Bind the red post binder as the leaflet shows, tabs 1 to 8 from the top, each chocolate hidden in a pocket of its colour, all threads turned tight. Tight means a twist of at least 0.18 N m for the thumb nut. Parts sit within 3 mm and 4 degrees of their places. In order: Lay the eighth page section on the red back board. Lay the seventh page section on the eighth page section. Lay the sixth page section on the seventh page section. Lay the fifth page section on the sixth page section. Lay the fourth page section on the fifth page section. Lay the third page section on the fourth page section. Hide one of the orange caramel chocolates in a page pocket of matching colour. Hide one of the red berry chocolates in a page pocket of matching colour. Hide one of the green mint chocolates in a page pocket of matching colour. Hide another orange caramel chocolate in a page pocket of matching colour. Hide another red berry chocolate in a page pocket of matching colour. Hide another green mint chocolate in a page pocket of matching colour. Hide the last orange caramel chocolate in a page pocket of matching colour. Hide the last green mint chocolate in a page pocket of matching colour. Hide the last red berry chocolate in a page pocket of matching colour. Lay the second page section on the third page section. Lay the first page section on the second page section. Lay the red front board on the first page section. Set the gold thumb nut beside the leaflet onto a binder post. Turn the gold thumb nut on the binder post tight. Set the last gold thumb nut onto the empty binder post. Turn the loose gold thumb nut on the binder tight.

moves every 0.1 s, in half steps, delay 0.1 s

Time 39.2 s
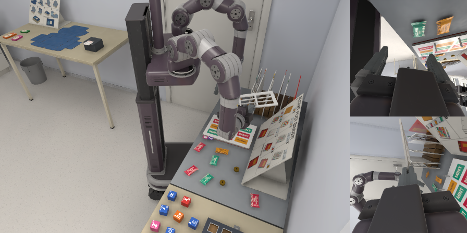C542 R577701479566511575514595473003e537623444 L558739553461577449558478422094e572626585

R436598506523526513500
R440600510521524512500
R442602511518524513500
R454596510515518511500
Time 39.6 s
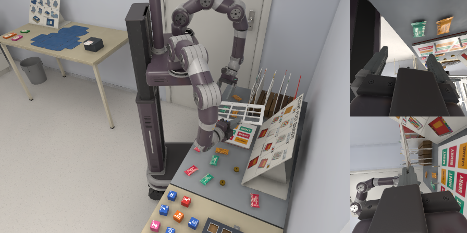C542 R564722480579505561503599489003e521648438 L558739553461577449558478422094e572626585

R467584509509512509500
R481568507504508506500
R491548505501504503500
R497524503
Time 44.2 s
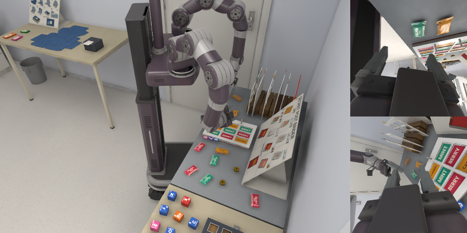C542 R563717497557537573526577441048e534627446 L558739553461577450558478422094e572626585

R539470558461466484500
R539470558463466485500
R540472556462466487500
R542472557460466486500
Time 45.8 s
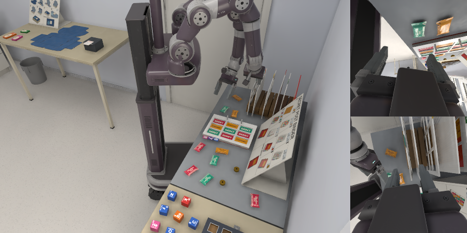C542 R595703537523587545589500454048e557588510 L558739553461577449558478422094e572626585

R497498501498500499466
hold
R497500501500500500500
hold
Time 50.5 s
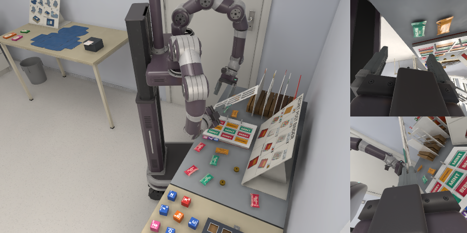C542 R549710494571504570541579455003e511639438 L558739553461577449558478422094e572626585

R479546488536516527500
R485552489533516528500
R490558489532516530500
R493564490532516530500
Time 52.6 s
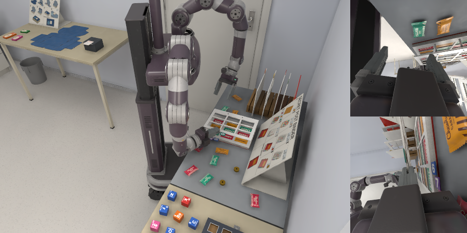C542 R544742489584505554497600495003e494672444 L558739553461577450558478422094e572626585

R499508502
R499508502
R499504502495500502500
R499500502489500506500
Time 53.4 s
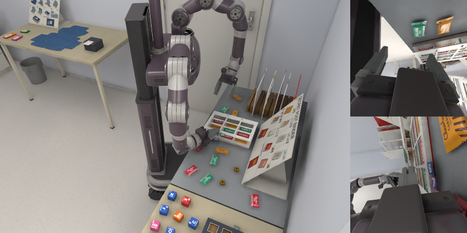C542 R544744489584513553493599487003e494670444 L558739553461577450558478422094e572626585

hold
R499498502
R499498502500500500537
hold
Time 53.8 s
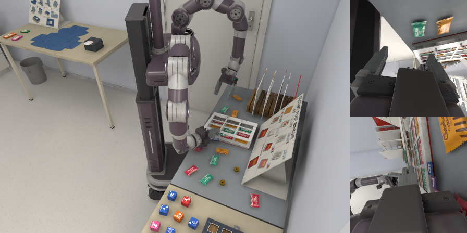C542 R544744489584514553492599486005e494669443 L558739553461577449558478422094e572626585

hold
hold
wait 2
R496498500
R477494487
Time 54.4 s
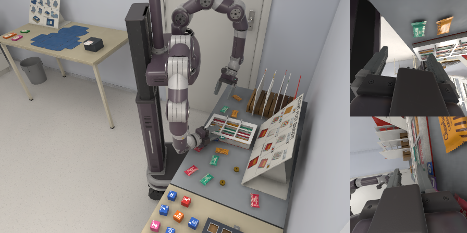C542 R544744489583514553492599486040e494669443 L558739553461577449558478422094e572626585

R459486475
R448460469
R453432474498498499500
R499420497487488494500
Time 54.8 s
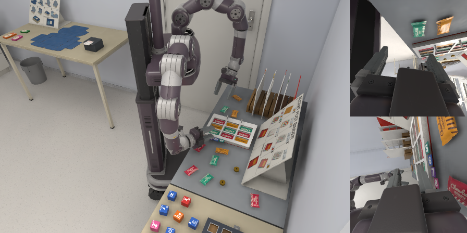C542 R535738483584515553492599485040e485664442 L558739553461577450558478422094e573626585

R550422521476476491500
R579440534468468488500
R587458540465466486500
R587468540463468485500
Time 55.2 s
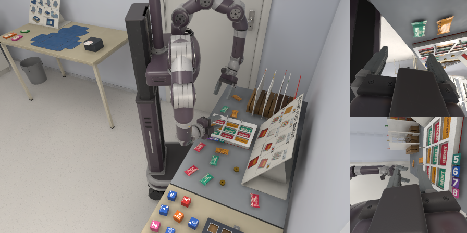C542 R544725486576520562501595469040e500646437 L558739553461577450558478422094e572626585

R587468540461466484500
R585468539460466486500
R585468539462468487500
R586468537463468485500
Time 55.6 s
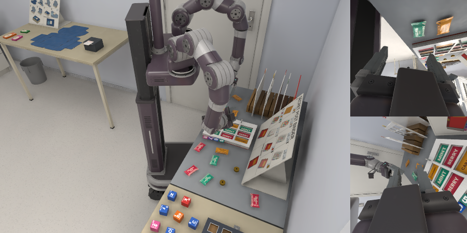C542 R563718494560534572521581445040e532631445 L558739553461577450558478422094e572626585

R588466538463466485500
R586468537463466485500
R588470538463466485500
R588470538461468484500
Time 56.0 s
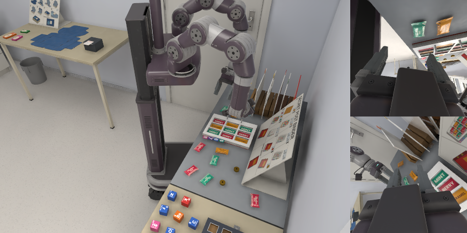C542 R585712503543552574547557432040e552615462 L558739553461577450558478422094e572626585

R589470536460468486500
R590470535460466486500
R590472535462466487500
R588472534462468487500
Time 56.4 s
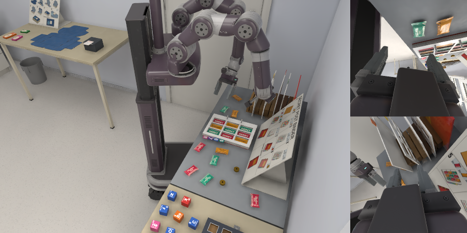C542 R605706510531569565569531434040e561603480 L558739553461577450558478422094e572626585

R589470532463468485500
R586474533465468486500
R581484535466472489500
R561500535476482491500
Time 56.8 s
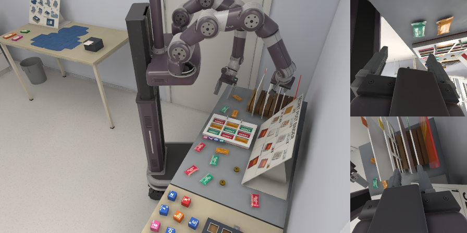C542 R625701517523583551586507449040e567599494 L558739553461577450558478422094e572626585

R539512531487490494500
R516510518
hold
hold
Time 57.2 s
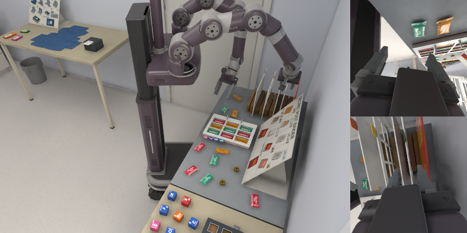C542 R633703522523587545589500455040e571603501 L558739553461577449558478422094e572626585

R496498500500500500500
hold
hold
hold
hold
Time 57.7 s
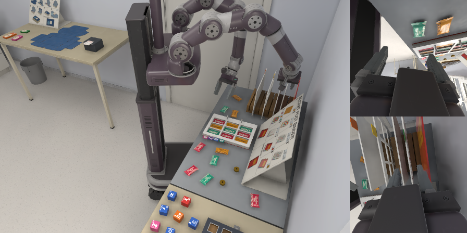C542 R633703522523587545589500455040e571603501 L558739553461577449558478422094e572626585

hold
R496498500
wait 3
R498498499500500500474
hold
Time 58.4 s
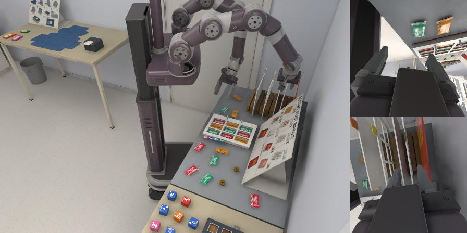C542 R632703522523587545589500455040e571603501 L558739553461577449558478422094e572626585

hold
hold
R501506507
R507518519
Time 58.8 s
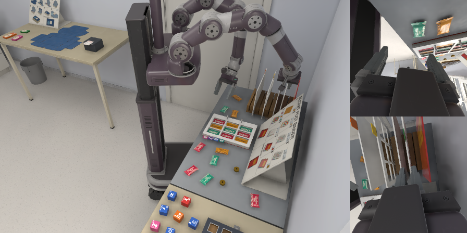C542 R632703521523587545589500455014e571603501 L558739553461577449558478422094e572626585

R512528527
R515532529
R513534530
R513532530
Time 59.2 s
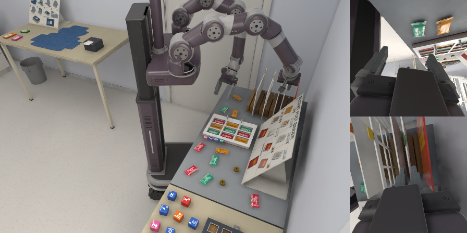C542 R635709526522587545589500455014e574609504 L558739553461577449558478422094e572626585

R512528527
R508522521
R502514514
R499504506
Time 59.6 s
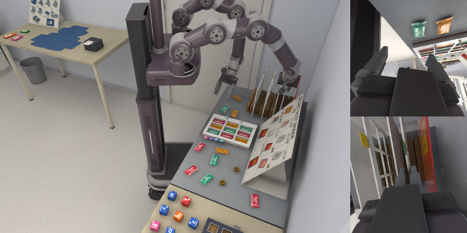C542 R638715532522587545589500455014e576616507 L558739553461577449558478422094e572626585

hold
hold
R497498501500500500486
hold
hold
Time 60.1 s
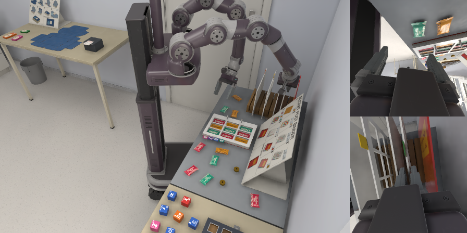C542 R638716533523587545589500455009e576617508 L558739553461577449558478422094e572626585

hold
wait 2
R498472499
R498442499
R495416496501502498500
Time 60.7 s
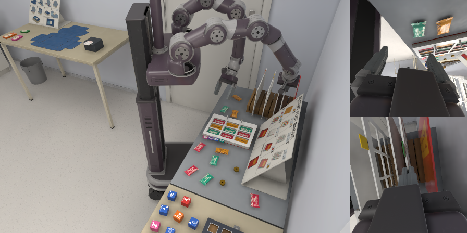C542 R639714533523587545589500454003e576615508 L558739553461577449558478422094e572626585

R494398489503504497500
R495388472508506497500
R492384455515510496500
R485388442520514496500
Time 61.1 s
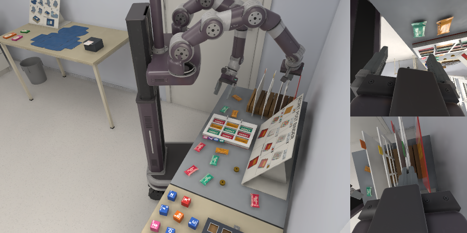C542 R638693530526585546587500452003e570599505 L558739553460577449558478422094e572626585

R479390435524518496500
R467400432528520497500
R456412429533522500500
R441438433536524503500
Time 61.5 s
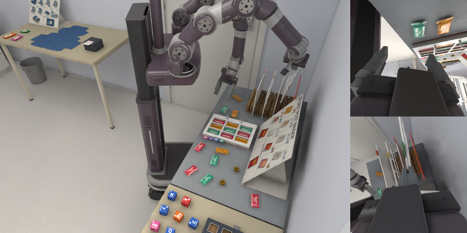C542 R633670516535575556580507441003e559585495 L558739553460577449558478422094e572626585

R428466441539526507500
R417496451542524510500
R410520461542522513500
R408538466542522513500
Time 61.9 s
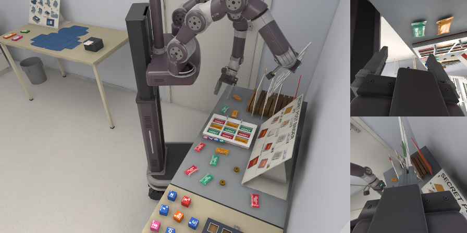C542 R618663503544558568567529432003e549580485 L558739553461577449558478422094e572626585

R406550470542522515500
R405556472542522515500
R407560473542522515500
R411564474542524513500
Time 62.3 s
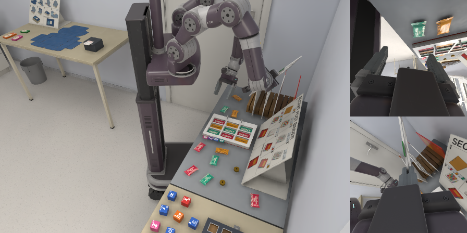C542 R598673496552540575551556435003e545587471 L558739553461577449558478422094e572626585

R413568473542524513500
R415572474540524514500
R418578478538526513500
R418584482539526516500
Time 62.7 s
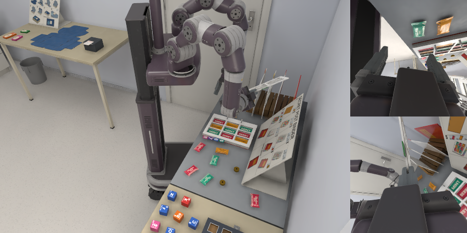C542 R580687490563521575534579449003e538607452 L558739553461577449558478422094e572626585

R420590487538526518500
R425596492536524519500
R431600497534522518500
R434604500531520519500
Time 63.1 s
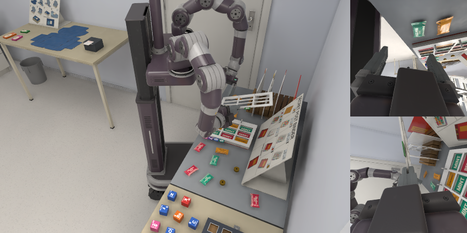C542 R563707486575508566516594470003e521634439 L558739553461577449558478422094e572626585

R441606504527518519500
R452602504523514517500
R464592506517510512500
R480572506509506509500
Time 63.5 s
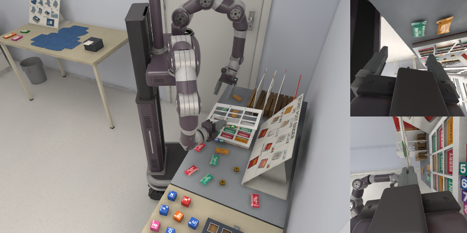C542 R550729486582504557501600490003e502660439 L558739553461577449558478422094e572626585

R489550504
R496526505501502503500
hold
hold
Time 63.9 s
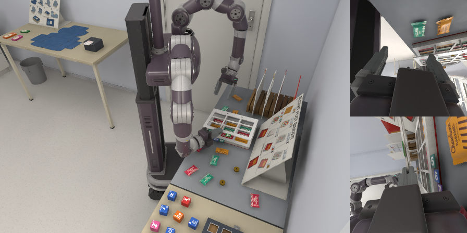C542 R548741487584505554497600495003e498671443 L558739553461577449558478422094e572626585

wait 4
R499498502
hold
hold
R502502501
R502506501
R501506503
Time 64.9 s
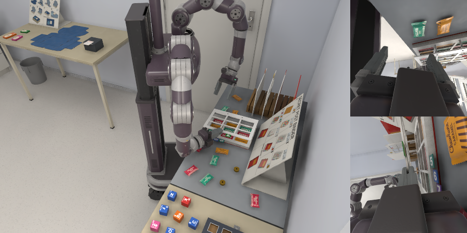C542 R548742487584505554497600495003e498671443 L558739553461577449558478422094e572626585

R499506502
R499506502
R499506502
R499504502495500502500
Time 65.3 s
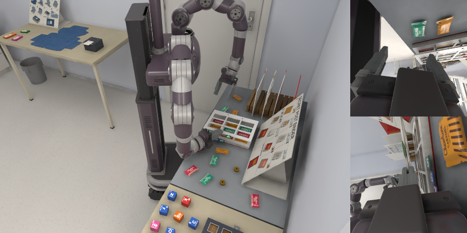C542 R548743487584505554497600495003e498673444 L558739553461577450558478422094e572626585

R499502502489500506500
R498498504489500506500
R498498504489500506500
R499498502492500503500
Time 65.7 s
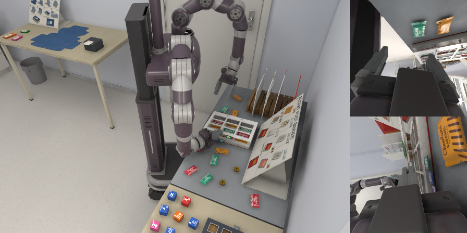C542 R548744487584510554494599490003e499670443 L558739553461577450558478422094e572626585

R499498502
hold
hold
R499498502500500500529
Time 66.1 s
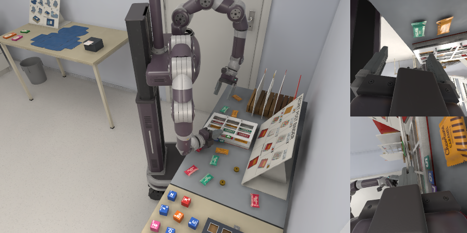C542 R548744487583514553492599486003e499669443 L558739553461577450558478422094e572626585

hold
hold
hold
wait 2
R487496494
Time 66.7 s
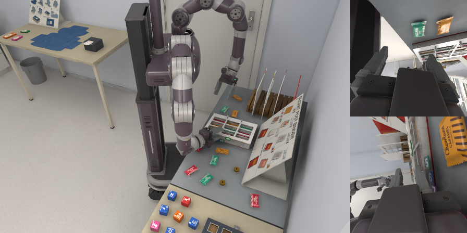C542 R548744487583514553492599486032e499669442 L558739553461577450558478422094e572626585

R467492481
R452474471
R444444468
R470424484493494497500
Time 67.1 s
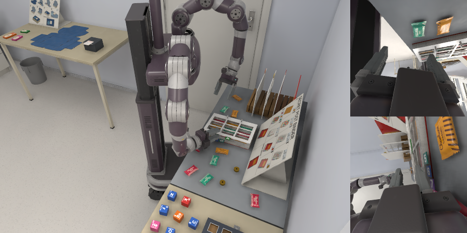C542 R542742483583514553492599486032e492666441 L558739553461577449558478422094e573626585

R516418514481482493500
R550430539472472489500
R566450548465468486500
R570464550463466485500
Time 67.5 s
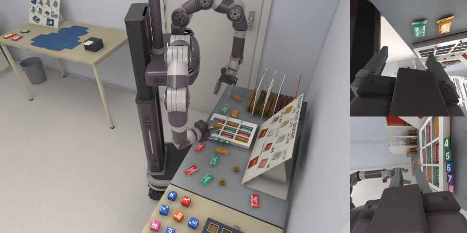C542 R543726484578519560498596472032e497648437 L558739553461577449558478422094e572626585

R567468551463466485500
R565468550462466487500
R565468550462466487500
R568468549461466484500
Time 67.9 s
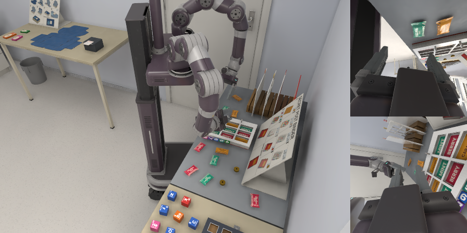C542 R558719495562531572518584448032e526633442 L558739553461577450558478422094e572626585

R569468547461468484500
R569468547461466484500
R566470548462466487500
R568470549462468487500
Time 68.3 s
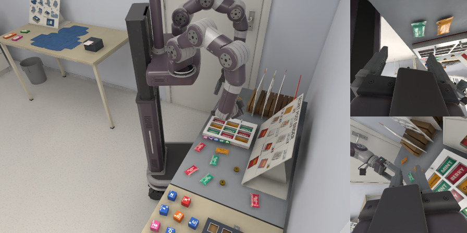C542 R574713504547548574541563434032e548617459 L558739553461577450558478422094e572626585

R567472546463468485500
R568472544463466485500e525444595
R570472545462466487500
R568470544462466487500
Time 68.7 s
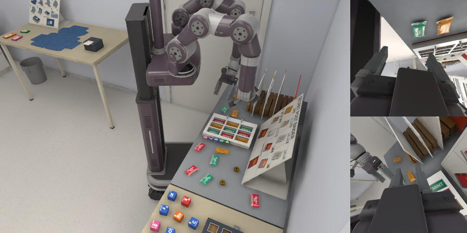C542 R589708514534565568563538432032e557602480 L558739553461577450558478422094e572626585

R569468542462466487500
R569474542463468485500
R568480544465470486500
R560490543472476489500
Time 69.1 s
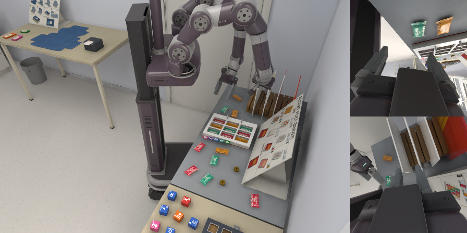C542 R604702523525580554582512444032e560593497 L558739553461577450558478422094e572626585

R543506540481486493500
R522512528491494496500
R506506511
hold
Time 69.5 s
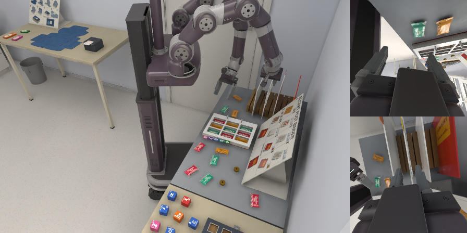C542 R615703531523587544589500454032e564594507 L558739553461577449558478422094e572626585

hold
hold
hold
R499498502500500500481
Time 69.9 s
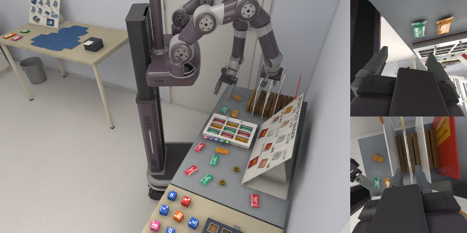C542 R615703531523587544589499454032e564594507 L558739553461577449558478422094e572626585

hold
hold
hold
R497502501
R502512510
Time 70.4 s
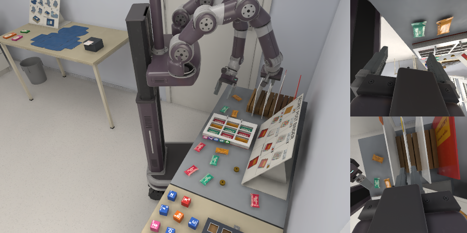C542 R615703531523587544589499454013e564594507 L558739553461577449558478422094e572626585

R509524519
R512530527
R513532530
R513532530
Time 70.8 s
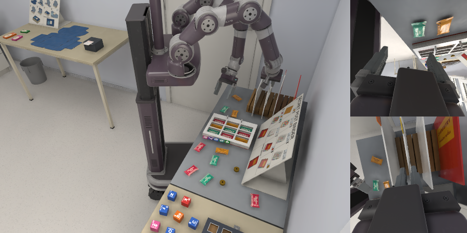C542 R617708535523587544589500454013e567599509 L558739553461577449558478422094e572626585

R512528527
R510522522
R507516519
R502510510
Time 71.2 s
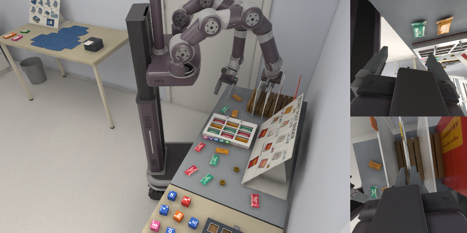C542 R620714540523587544589500454013e570605513 L558739553461577449558478422094e572626585

hold
hold
hold
hold
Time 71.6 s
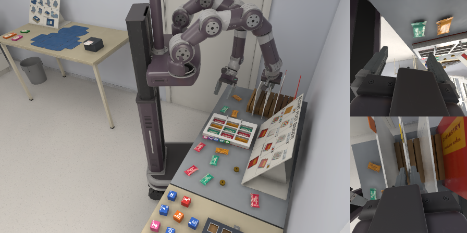C542 R621716542523587544589499454013e570607514 L558739553461577449558478422094e572626585

R497498501500500500487
hold
hold
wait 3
R498472499
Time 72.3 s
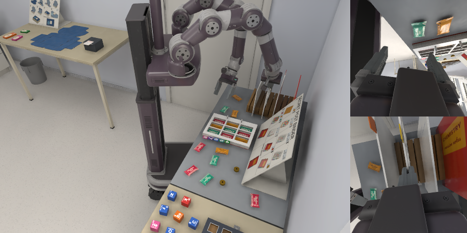C542 R620716542523587544589500454003e570607514 L558739553461577449558478422094e572626585

R496446498
R493422492502502501500
R484410477504506500500
R466428445510514502500
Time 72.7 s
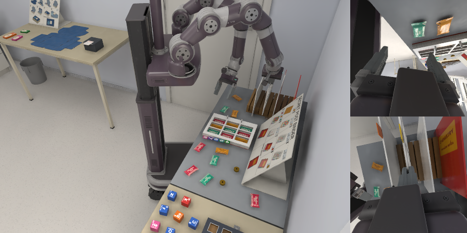C542 R620706541524586544589500454003e567599513 L558739553460577449558478422094e572626585

R449456415518522504500
R439476399522528506500
R435490397522530506500
R431500402523530506500
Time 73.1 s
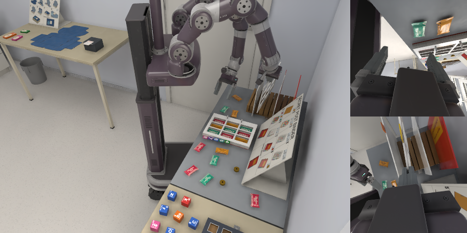C542 R610695525529581550580508441003e558588501 L558739553461577449558478422094e572626585

R427504405526532510500
R425508410528532511500
R426514422531532510500
R428518432534532511500
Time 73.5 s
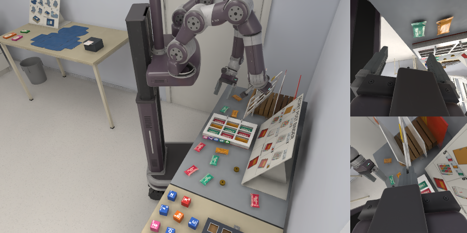C542 R595696504538572558563525427003e551589482 L558739553461577449558478422094e572626585

R431520444534530511500
R436524457537530510500
R440528468538530509500
R446534479537528510500
